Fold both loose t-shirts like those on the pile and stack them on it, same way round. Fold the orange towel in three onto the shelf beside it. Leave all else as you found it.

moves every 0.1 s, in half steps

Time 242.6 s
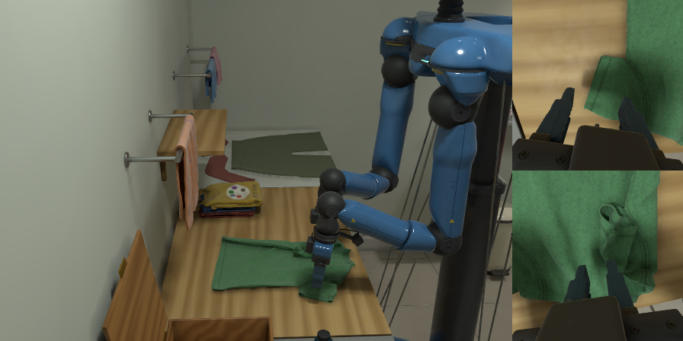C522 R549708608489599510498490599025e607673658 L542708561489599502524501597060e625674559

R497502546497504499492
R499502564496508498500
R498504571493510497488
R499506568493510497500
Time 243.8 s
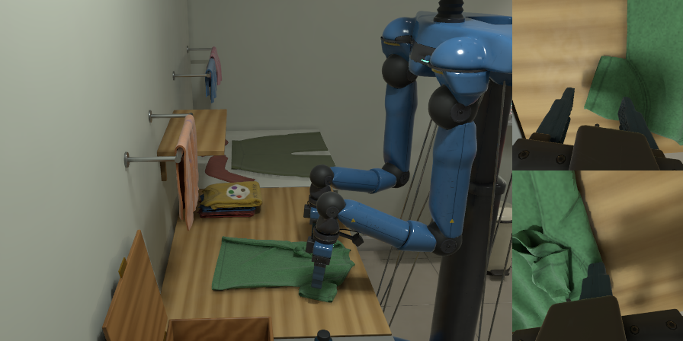C522 R548718632495600501514500599000e620674670 L542708561489599502524501597060e625674559

R500526500
R500514500
R500504500498500501514
R499504494491500501511
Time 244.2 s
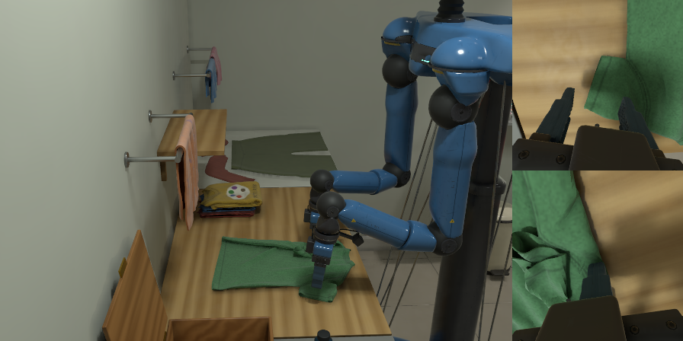C522 R548722632494600500514500599000e621674670 L542708561489599502524501597060e625674559

R498502489484500500523
R497502488488500503500
R499502487496500500524
R499502487500500500500
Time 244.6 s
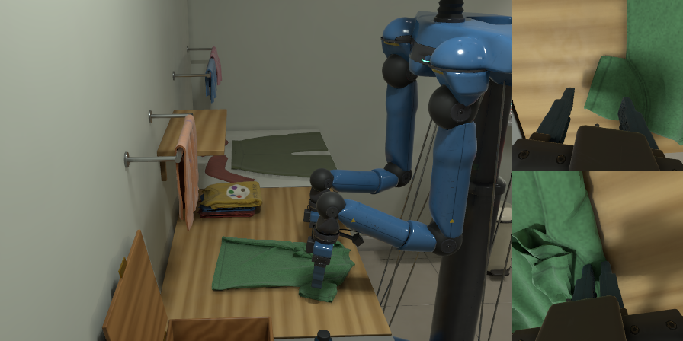C522 R548722630494600493514508599012e622674671 L542708561489599502524501597060e625674559

R499502487502500499534
R500502488503500501500
R498502489503500501517
R497502488503500498500
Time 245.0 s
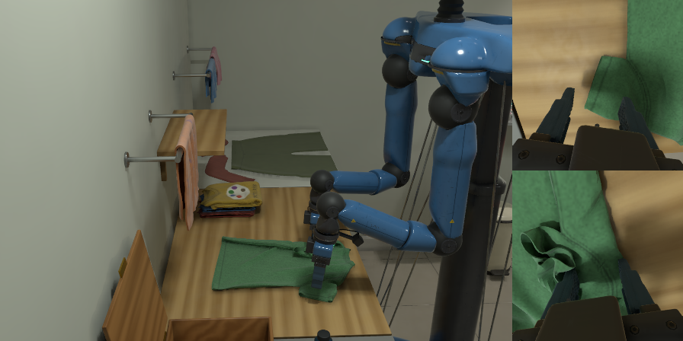C522 R548721627494600494514507599058e620674670 L542708561489599502524501597060e625674559

R497504488503500498511
R499504487
R499504487500500500512
R498502485500500500500
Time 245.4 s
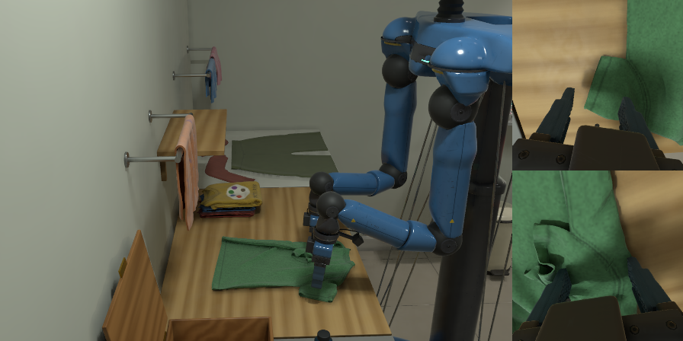C522 R547721624494600496514504599080e617674669 L542708561489599502524501597060e625674559

R500504488502500499512
R497504488
R498502489500500500500
R499502491
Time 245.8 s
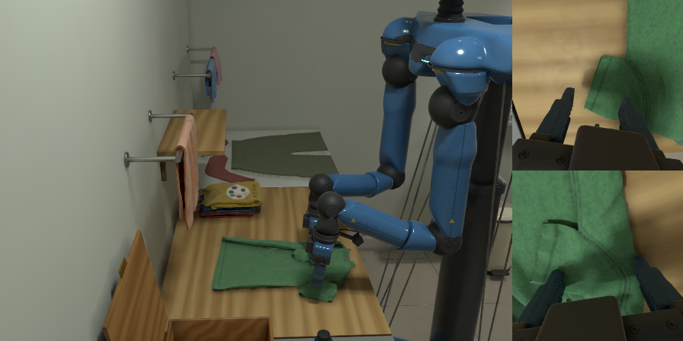C522 R547721622495600498514503599092e615674667 L542708561489599502524501597060e625674559

hold
R499500498504500500500
R499498498509500499500
R500496496513502499500
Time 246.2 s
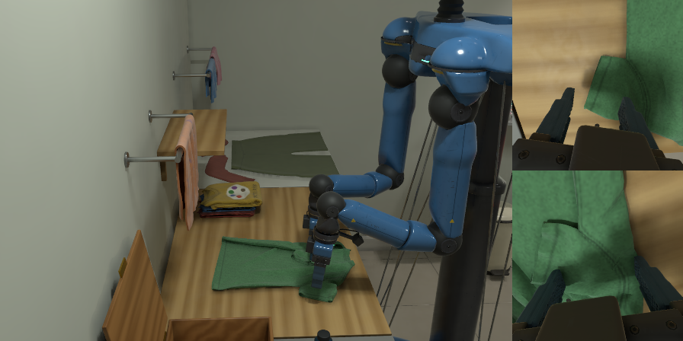C522 R547721621495600501514499599092e614674666 L542708561489599502524501597060e625674559

R499494494515502498500
R498494485515500498500
R497494476513500499500
R495494468511500498500
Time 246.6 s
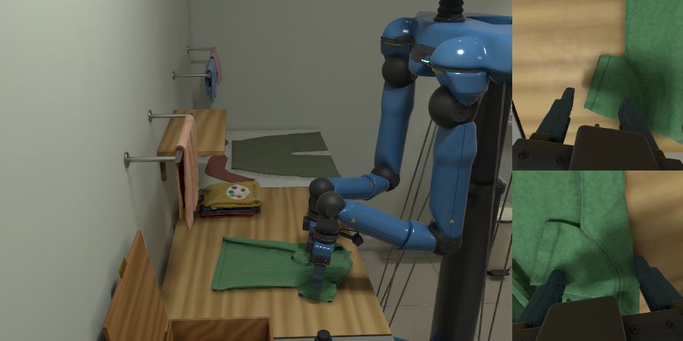C522 R546720618496599512515489598092e609673662 L542708561489599502524501597060e625674559

R495494465508500498500
R497486479
R499474498498500501500
R501464509492500502500
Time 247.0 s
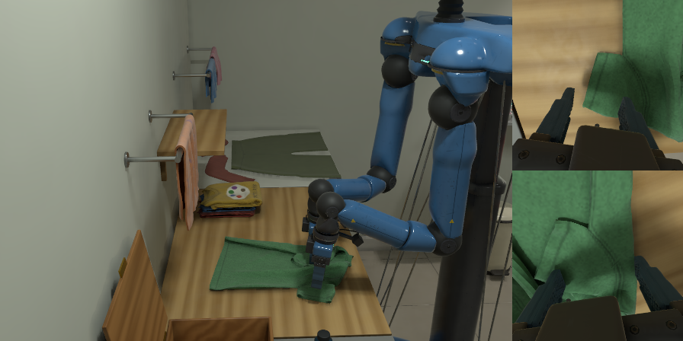C522 R546716613497599515515486598092e605673658 L542708561490599502524501597060e625674559

R504460514491500501500
R503462512491500501500
R501470509494500501500
R499484503
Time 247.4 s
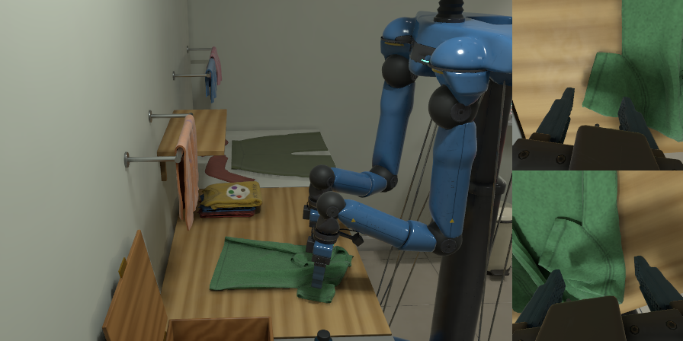C522 R546708616495600508515493599092e607673660 L542708561489599502524501597060e625674559

R500496500
hold
hold
L498506501502500499496
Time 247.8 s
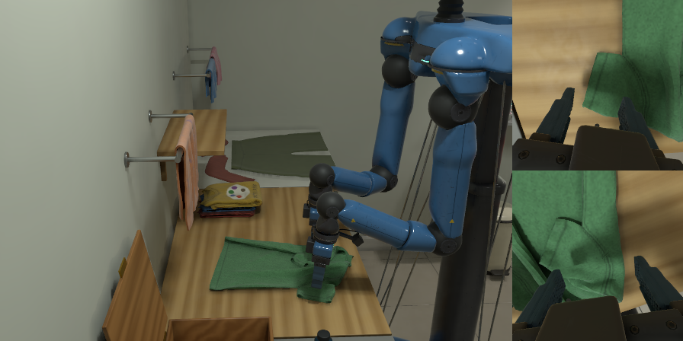C522 R546708616496600508515493599092e607673660 L542708561489599502524501597060e625674559

L497516502502502496492
L497524502501506495500
L498528504501508495488
L498532504502508496500
